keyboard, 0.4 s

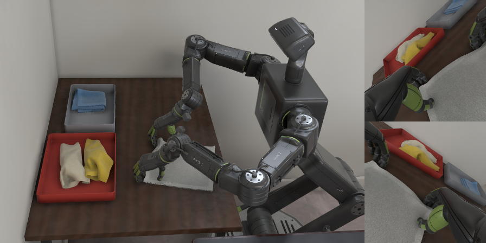R -14 1119 1489, 1 99 -10, -100 1 1, 39, tips 16 23 124, 21 75 125, 4 78 125, -13 77 122, -28 79 109. L -50 1118 1288, 4 99 10, 97 -1 -22, 49, tips 15 -17 124, 21 -79 125, 4 -85 125, -13 -79 122, -28 -80 109. Base. Camera 1935, 3 56 83, 100 -6 0

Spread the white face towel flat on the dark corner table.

R> z19 thumb -1 -6 -1 index 0 2 -1 middle 0 1 0 ring 0 1 0 little 0 1 0 L> x14 index 0 2 0 middle 0 3 0 ring 0 5 0 little 0 5 0
